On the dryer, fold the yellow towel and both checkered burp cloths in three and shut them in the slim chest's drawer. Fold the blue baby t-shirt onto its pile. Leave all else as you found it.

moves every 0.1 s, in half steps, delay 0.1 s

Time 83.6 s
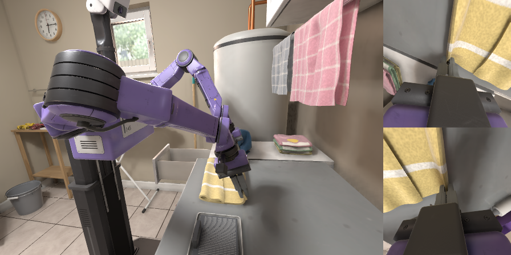C514 R535584366539592492590460482006e460499315 L548584430540591492411541518005e494469477

R480490505491500460500 L476492510494500463500
R475494507492500462500 L472494511494500463500
R471494508492500462500 L469496508492500462500
R466496511490500462500 L467496505488500461500
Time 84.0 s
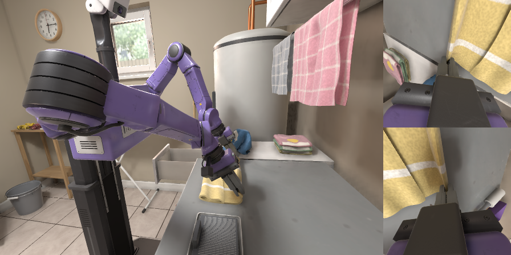C514 R532583367557582488580442483006e457500312 L545583431556582490420557517005e489466473

R464496510492500462500 L463496504488500461500
R462498510492500464500e494532486 L462494503490502464500
R460498509494500469500 L459496505492502471500
R457500511 L458498507493500479500
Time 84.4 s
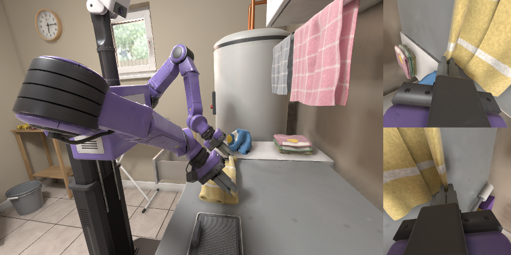C514 R526582368571569485568428486006e456504310 L539582432571569486432572514005e493469475

R457500512498500487500 L458500509
R457500512 L457502511498500493500
R457502512499500496500 L455502510499500496500
R457502511499500496500 L455502510499500496500
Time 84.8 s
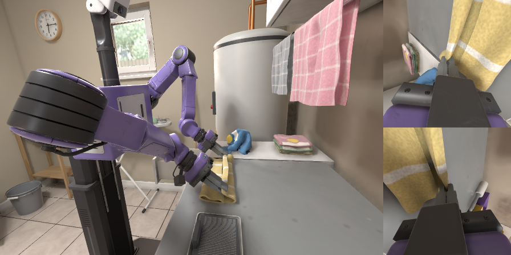C514 R520582370576563485562423487006e455506309 L533582433576564484438577513005e493470474

R457504511 L458502509499500496500
R464502508 L464502508
R473502507499500498500 L473502507
R484500504 L482502505
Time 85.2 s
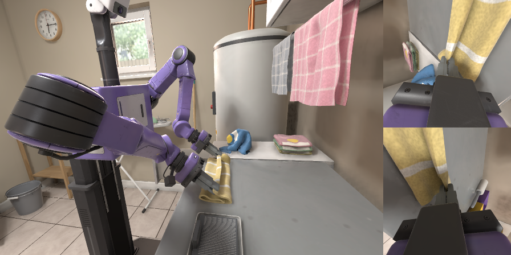C514 R513582371577562484561422487006e455507309 L526582435577562484439578512005e493470472

hold
hold
hold
hold
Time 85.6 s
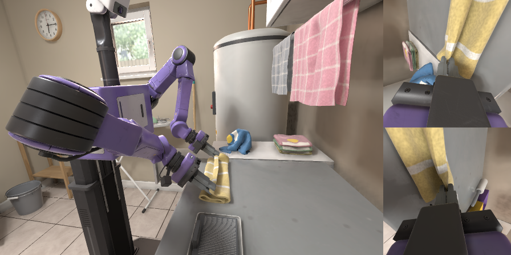C514 R512583372577562484560421488006e456507309 L525583435577562484439579512005e493470472

R496502501501500502500 L498502501501500502500
R491504504500500506500 L494504500501500504500
R484506504503500511500 L489506503503500511500
R479508507502500515500 L484508504502500513500
R479508507504500516500 L484508504504500516500
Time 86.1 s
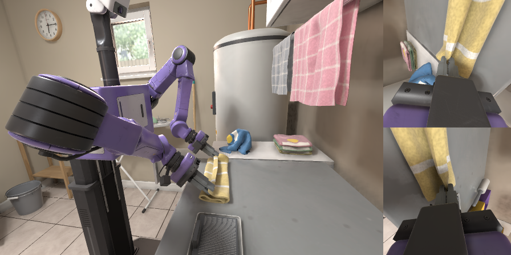C514 R511583372574565485564424487006e455507309 L524583435574565485436576513005e493469472

R482508505502500513500 L484508504502500513500
hold
hold
hold
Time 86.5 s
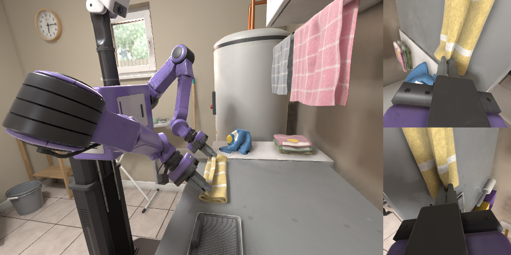C514 R508584373571569485568428486006e455506309 L522584436571569486432572514005e492468474

hold
R498500501501500502497 L500500500501500502497
R498500501501500502505 L500500500501500502506
R498498499503500505500 L500498500501500504500
R500498500502500507514 L498498499500500506509
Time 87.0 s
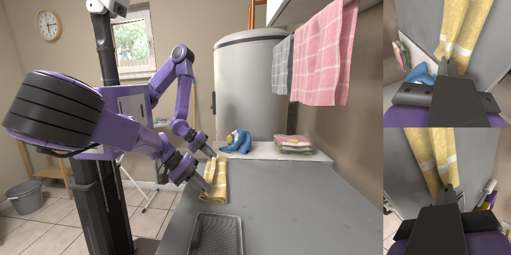C514 R508584373570570486569429486011e455506308 L522584436570570486431571514011e492468474

R500496500502500509500 L498496499502500509500
R498496501501500511500 L498496501503500511500
R493494502503500518500 L495494503503500518500
R489492503505500524500e485484494 L488492505505500524500
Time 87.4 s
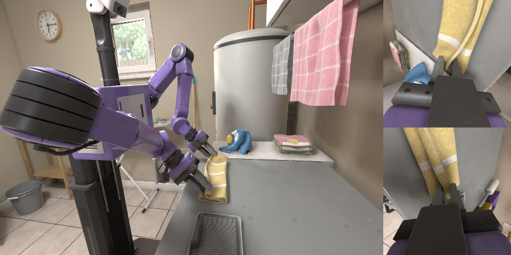C514 R508584373567573486572432485018e454504308 L522584436567573486428568515018e491466476

R480488505508500531500 L479490507507500533500
R473484507508500538504 L471484506508498538504
R473480507509500540500 L471480506507494540500
R480476505510502538504 L476476503505490539503
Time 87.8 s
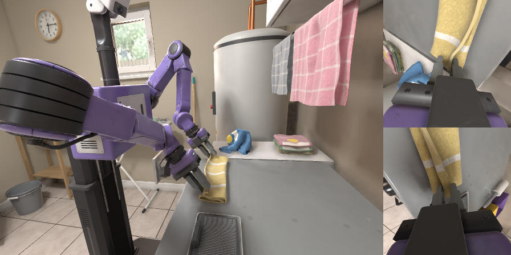C514 R505582373554583489581444483022e451500307 L519582437554583490418555517022e485460479

R487472502508502536500 L487472500504484537500
R492470498509502534504 L495470496500478535504
R498468493509504534500 L500468494501474534500
R503464490509504534503 L502466492501472534504
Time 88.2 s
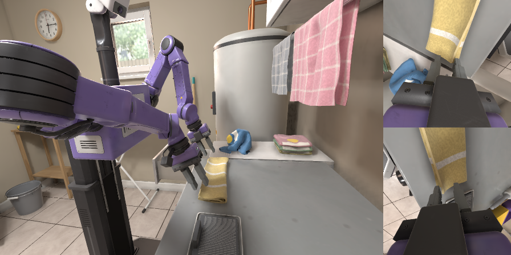C514 R503578373536593492591463480030e449496307 L517578437537593496408537508029e479456481

R508462488507504533500 L507464492500470535500
R512460487508502531500e497488503 L509462492500472535500
R514462487507502527500e501492504 L511464491501474532500
R512468487506502523500 L510470493501480525500
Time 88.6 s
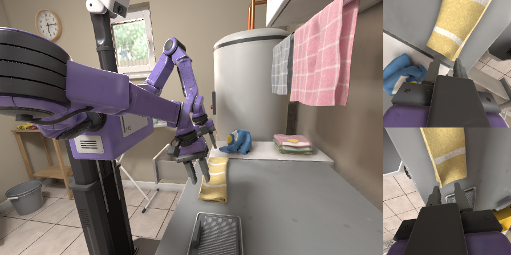C514 R504573371522597495595478478033e448494308 L518573436523597500403523496033e484459491

L506480493
R504488495502502509503
hold
R500498500
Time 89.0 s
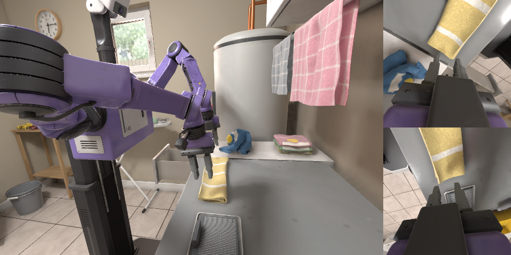C514 R505570370514599497596486477033e448493308 L519570435514599501402514489033e486461493

R500500500500500500500
hold
hold
R500500500
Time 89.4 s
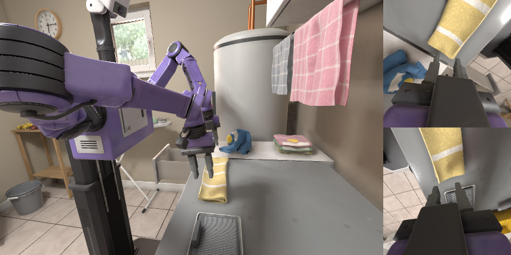C514 R505570370513599497596486476036e448493308 L519570435514599501402514489033e486461493

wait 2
L502500499499492502503
L502500499499484502506
L503500497499472504500
L503502497496464505503
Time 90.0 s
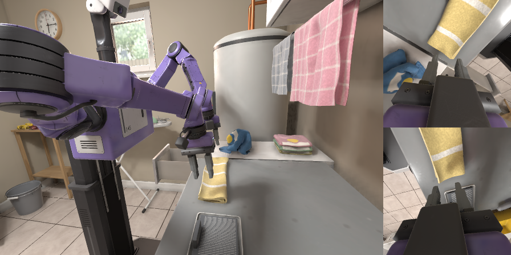C514 R505570370514599497596486477036e448493308 L520570435513599502402513483039e486461492

L504504495496458505500
L504508495496454505503
L504510493496452505500
L504512493496452505503
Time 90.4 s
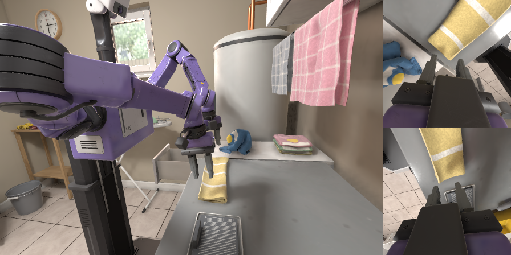C514 R505570370514599497596486477036e448493308 L520571434510599503408510461045e486460488

L504512493496452505500
L506514493496452505503
L506516493496452505500e507508481
L507518492494452505503e509510482
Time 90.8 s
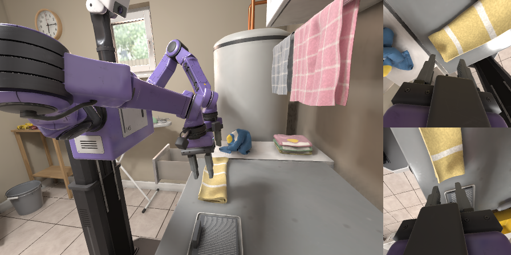C514 R505570370514599497596486477036e448493308 L521573433506600503421507440051e486461484

L505520491494454505500
L505520491494454505503
L504522493496454505500
L504522493496452505500
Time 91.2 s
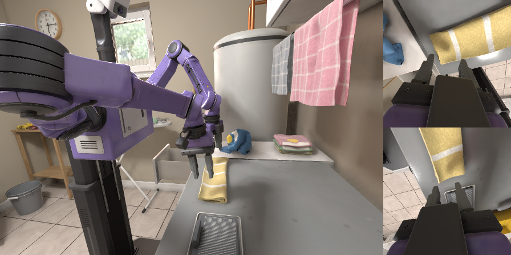C514 R505570370514599497596486477036e448493308 L522576432503600502437503422057e487462481

L505524491496452505500
L507526492496452505500
L507532490497452503500
L507540490498454501503
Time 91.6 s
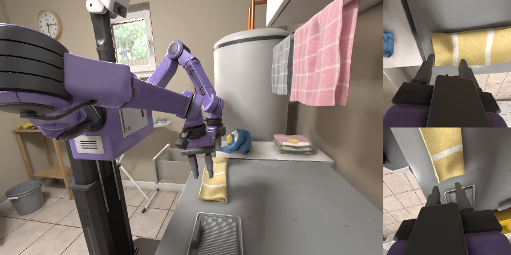C514 R505570370514599497596486477036e448493308 L522579430501600501456501410057e488464477

L507542492498462499500
L504542495500472500500
L501538498500484500500
L500534500
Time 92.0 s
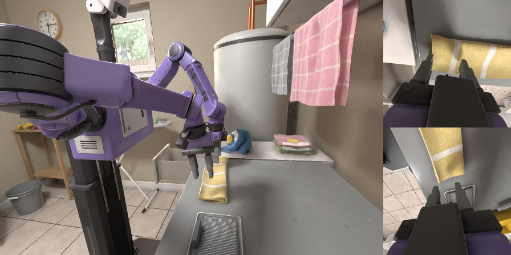C514 R505570370514599497596486477036e448493308 L523586429500600500475500403060e490467472

L500528500
L500522500
hold
hold
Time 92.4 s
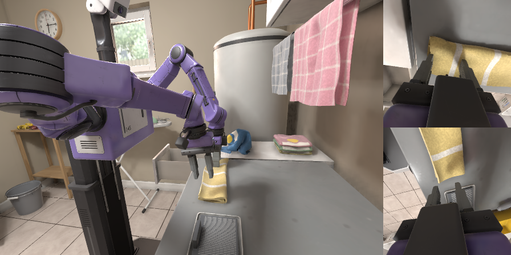C514 R505569370514599497596486477036e448493308 L523589429500600500476500403060e491468470

hold
hold
L501506498500500500490
L499504496500500500490
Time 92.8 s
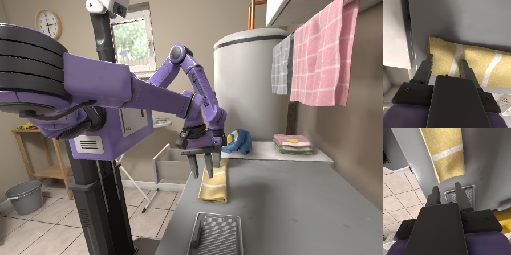C514 R505570370514599497596486477036e448493308 L523589429500600500476500403051e491468470

L497504495500500500493
L498504493500500500490
L498506491500500500490
L496506491500500500490
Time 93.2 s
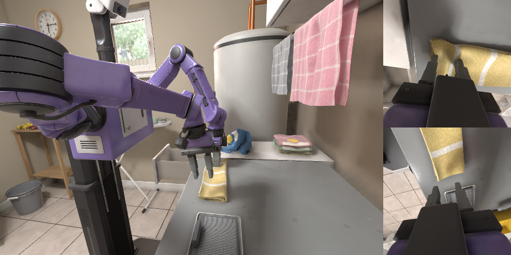C514 R505570370514599497596486477036e448493308 L523589428500600500477500403036e491468469

L496506491
L496506493499500502490
L496506491
L496506491499500502490
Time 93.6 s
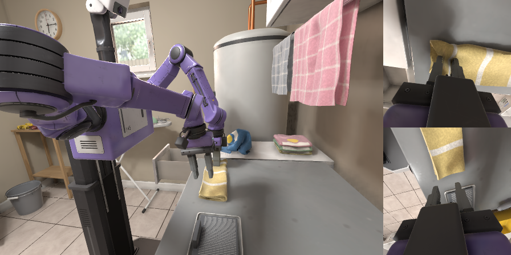C514 R505569370514599497596486477036e448493308 L523589427500600500477500403022e491469468

L496506491500500500490
L496506491500500500494
L496504491
L496506491500500500495
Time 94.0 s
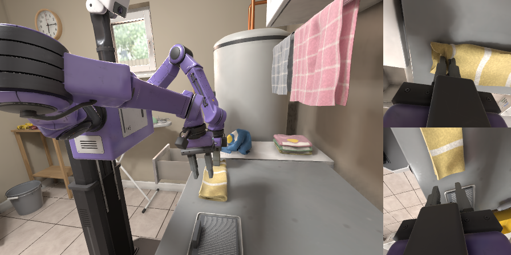C514 R505569370514599497596486477036e448493308 L523589426500600500477500403007e491469467

L496506491499500502495
L496506491
hold
hold
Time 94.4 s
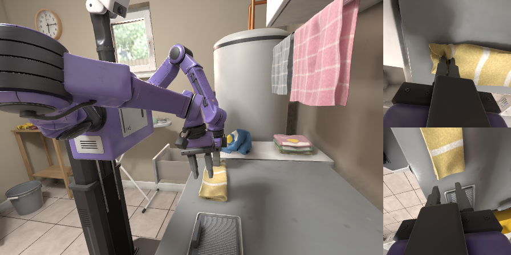C514 R505569370514599497596486477036e448493308 L522589425500600500477500403007e491469467

hold
L499506498
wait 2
L499506502500500500513
L502504507500500500526
L502504513
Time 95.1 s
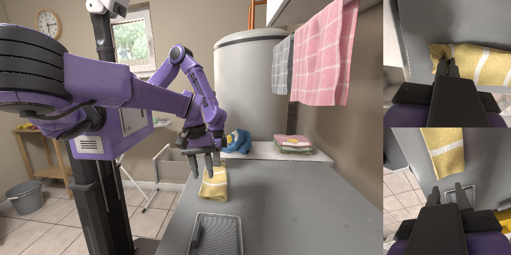C514 R505569370514599497596486476036e448493308 L522589425500600500477500403033e491469467

L503504518500502500514
L505504520
L505504520500502500513
L505504518500500500500
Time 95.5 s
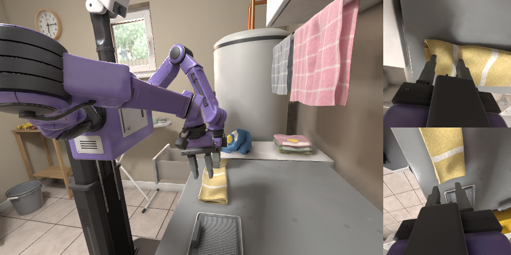C514 R505569370514599497596486476036e448493308 L523589427500600500476500403059e491469468

L503504518
hold
hold
L500504506
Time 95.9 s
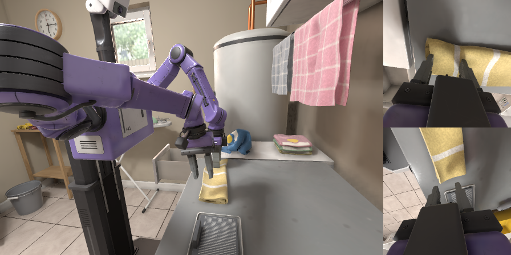C514 R505569370514599497596486476036e448493308 L523589429500600500477500403059e491468470

hold
hold
L499498502499500502500
L499490504498500501500
L501480504493500502500
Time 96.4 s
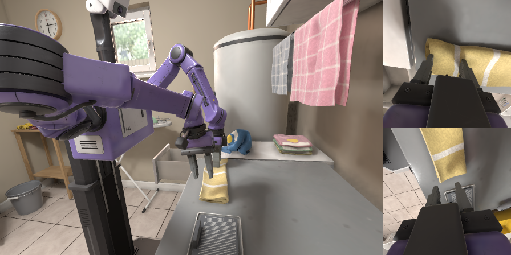C514 R505570370514599497596486476036e448493308 L523589429500600499477499403059e491468470

L500476506489502503497e503490547
L502478509487500502500e509494557
L502484513484500504500e512498560
L505492520484500504500e514502560
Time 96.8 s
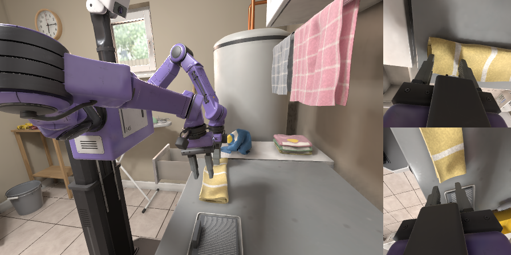C514 R505570370514599497596486477036e448493308 L523586430499600494477494403056e492467478

L505498524484500504500
L507502525486500504500
L504504522489500503500
hold
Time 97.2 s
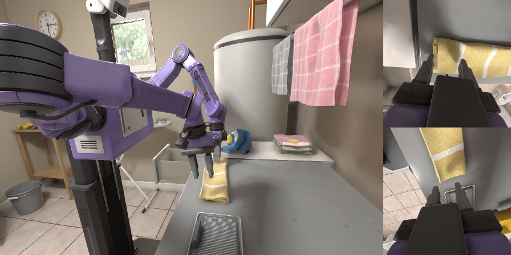C514 R505569370514599497596486477036e448493308 L524585433497599486477486404056e493468486

L502502509496500501500
hold
hold
hold
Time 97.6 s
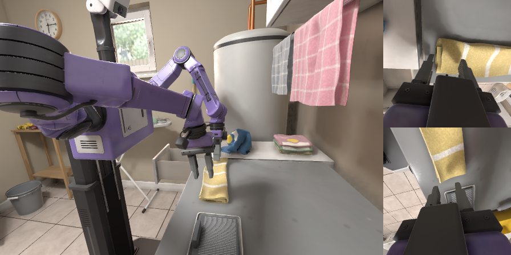C514 R505570370514599497596486476036e448493308 L525586435496599484477483404056e494468488

L500504500
L500508500
L502514501
L502520501
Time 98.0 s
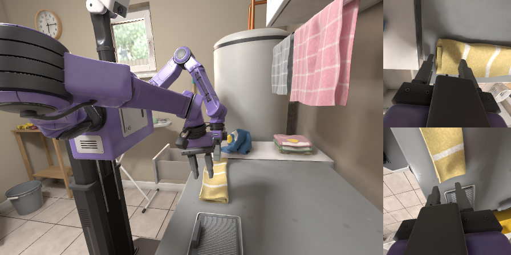C514 R505570370514599497596486477036e448493308 L525587435496599484477483404056e494469488

L502524501
L502526501
L502522499
L502516499
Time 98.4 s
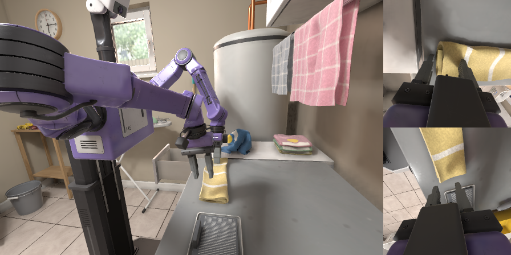C514 R505570370514599497596486477036e448493308 L525590435496599484477483404056e496471486

L500512500
hold
hold
hold
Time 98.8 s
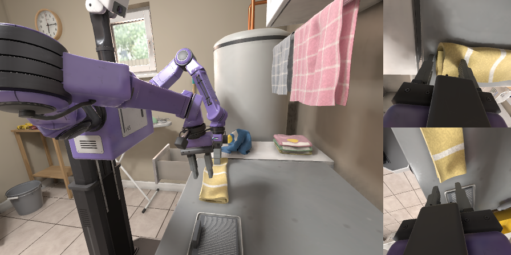C514 R505569370514599497596486477036e448493308 L525590435496599484477484404056e496471486

L501510498498500501492
L500508494496500501490
L498508491493500502490
L497508489493500502490
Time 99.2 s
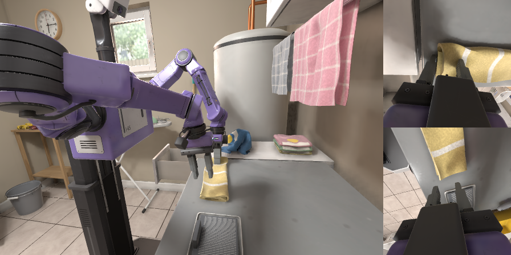C514 R505569370514599497596486477036e448493308 L525590435496598483477483404046e496471486

L498508487491500504500
L498506487491500504494
L498508487489500503500
L497506489487500502494
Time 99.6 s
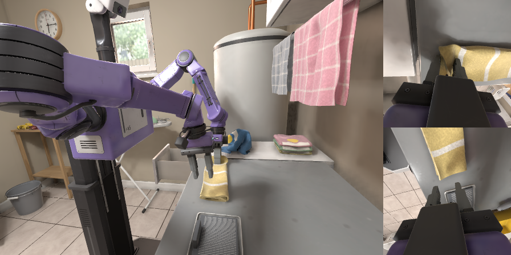C514 R505569370514599497596486477036e448493308 L525590433495598478477478405031e498473489

L497508489484500504500
L497506489484500504495
L495506488486500504500
L495506488489500503490
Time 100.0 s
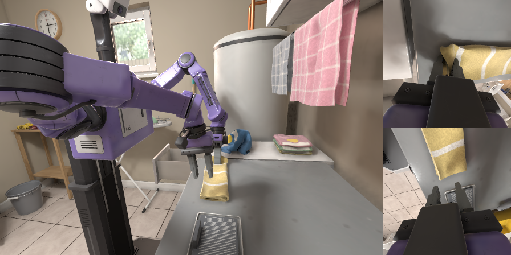C514 R505569370514599497596486477036e448493308 L525590431493595470478470407016e499475494

L495506488491500502490
L496506491496500501492
L497506495498500501492
L499506498499500502493
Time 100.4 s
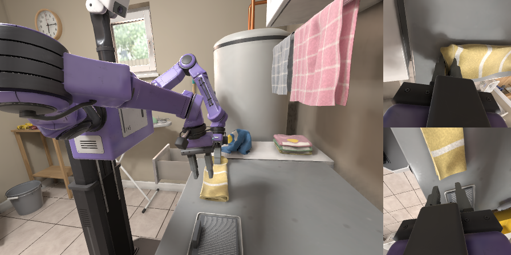C514 R505569370514599497596486476036e448493308 L524590430493594467478467408014e499476496

L498506499501500502493
L498508499502500501493
hold
hold
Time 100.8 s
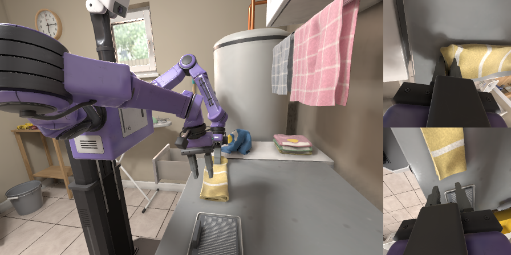C514 R505569370514599497596486476036e448493308 L524590430493594467478466408013e500476496

hold
hold
hold
hold
hold
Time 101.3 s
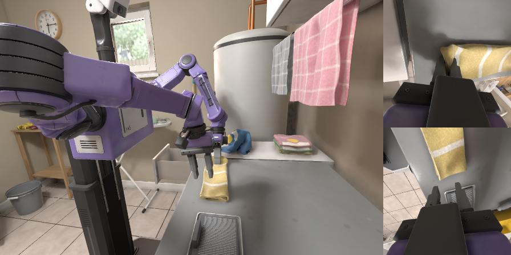C514 R505569370514599497596486477036e448493308 L524590430493594467478467408013e499476496

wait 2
L498500499
L499494498
L499480498
L499468496
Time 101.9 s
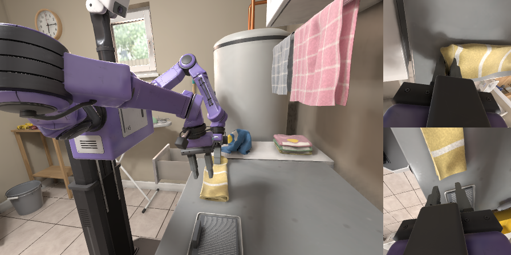C514 R505569370514599497596486477036e448493308 L524590430493594468478467408013e499475496

L498454493
L498444493
L496436491498500501500
L496428491495500503500
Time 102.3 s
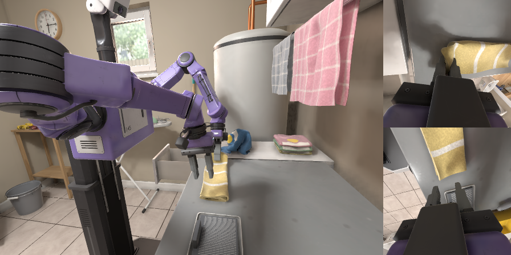C514 R505570370514599497596486476036e448493308 L524583429493594468478467408012e496471498

L496420486493500502500e473478536
L496416486493500502500
L496422486
R500500500 L497434489496500501500
